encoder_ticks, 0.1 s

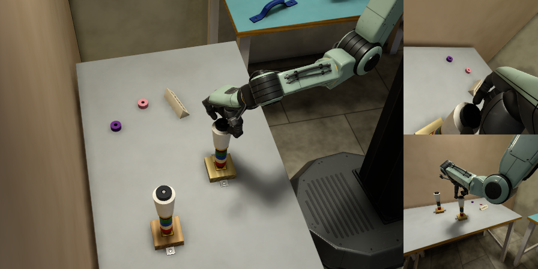R joints -19 19 87 -38 -101 76, 628 58 1009, 0 0 -100, 40 -92 0, 29, tips 22 23 128, 22 89 130, 8 52 89, -14 48 79. Torso joints 832. Camera 1012 1035 2228, -20 -61 -77, -95 30 1
1835,2269,3043,1619,904,2908,29,22,23,128,22,89,130,8,52,89,-14,48,79,832

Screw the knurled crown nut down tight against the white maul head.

1855,2214,3122,1665,1003,2728,29,22,23,128,22,89,130,8,52,90,-14,48,79,832
